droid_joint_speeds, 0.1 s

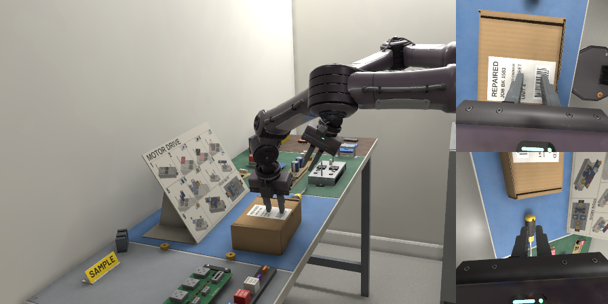R joints 92 45 -99 112 -70 -27 64, 531 -154 171, 47 1 -88, 88 0 47, 12. L joints 93 10 -120 63 -46 25 62, 592 -5 88, 1 -34 -94, -100 0 -1, 28. Torso joints 844. Base. Camera 210 1130 616, 40 -87 -28, -92 -39 -8

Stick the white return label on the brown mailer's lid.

[-0.01, -0.01, 0.00, -0.02, 0.01, 0.00, -0.01, 0.89, 0.00, 0.00, 0.00, 0.00, 0.00, 0.00, 0.00, 0.74, 0.000, 0.000, 0.000, 0.00]
